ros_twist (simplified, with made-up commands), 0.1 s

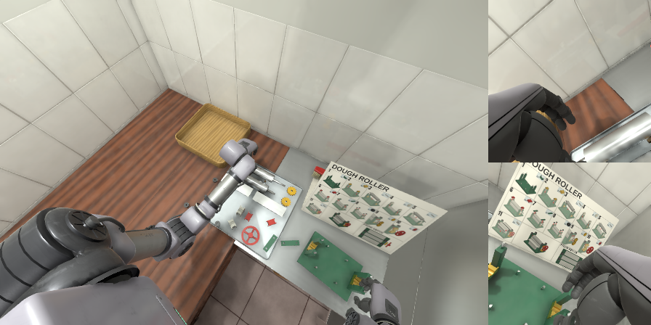R 390 -291 219, 0 0 -100, 100 0 0, 31, tips 15 24 124, 23 70 125, 5 70 125, -13 70 122, -33 71 109. L 521 305 184, 0 0 -100, -97 -25 0, 51, tips 15 -14 124, 23 -80 126, 5 -81 125, -11 -40 66, -27 -38 60. Base. Head 43 63. Camera 206 43 939, 33 31 -89, 68 -73 0

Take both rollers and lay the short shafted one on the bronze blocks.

right_twist: {linear: {x: 0.000, y: 0.000, z: 0.000}, angular: {x: 0.00, y: 0.00, z: 0.00}}
right_gripper: {position: 0.031}
right_thumb: {thumb_x: 0.000, thumb_y: 0.000, thumb_z: 0.000}
right_index: {index_x: 0.000, index_y: 0.000, index_z: 0.000}
right_middle: {middle_x: 0.000, middle_y: 0.000, middle_z: 0.000}
right_ring: {ring_x: 0.000, ring_y: 0.000, ring_z: 0.000}
right_little: {little_x: 0.000, little_y: 0.000, little_z: 0.000}
left_twist: {linear: {x: 0.000, y: 0.000, z: 0.000}, angular: {x: 0.00, y: 0.00, z: 0.00}}
left_gripper: {position: 0.051}
left_thumb: {thumb_x: 0.000, thumb_y: 0.000, thumb_z: 0.000}
left_index: {index_x: 0.000, index_y: 0.000, index_z: 0.000}
left_middle: {middle_x: 0.000, middle_y: 0.000, middle_z: 0.000}
left_ring: {ring_x: 0.000, ring_y: 0.000, ring_z: 0.000}
left_little: {little_x: 0.000, little_y: 0.000, little_z: 0.000}
cmd_vel: {linear: {x: 0.093, y: -0.033}, angular: {z: -0.23}}
head: {pan: 0.00, tilt: 0.00}
